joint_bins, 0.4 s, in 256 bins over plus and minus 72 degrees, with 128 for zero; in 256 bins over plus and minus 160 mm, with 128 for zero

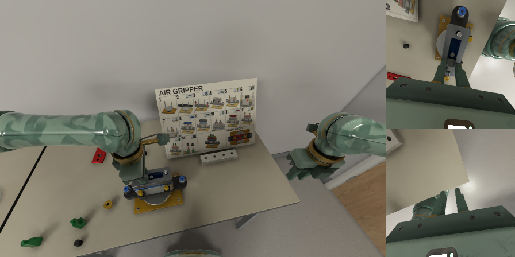R joints 89 75 -102 130 104 -92 83, 338 -321 142, 0 0 -100, 1 -100 0, 23. L joints 83 44 -93 131 109 -105 -137, 333 151 157, 1 -1 -100, -98 -21 0, 22. Torso joints 377. Base. Head 0 48. Camera 131 0 592, 67 0 -74, 0 -100 0

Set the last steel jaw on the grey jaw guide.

128 128 128 128 128 128 128 52 133 128 129 129 134 126 129 52 128 128 128 128 128 128
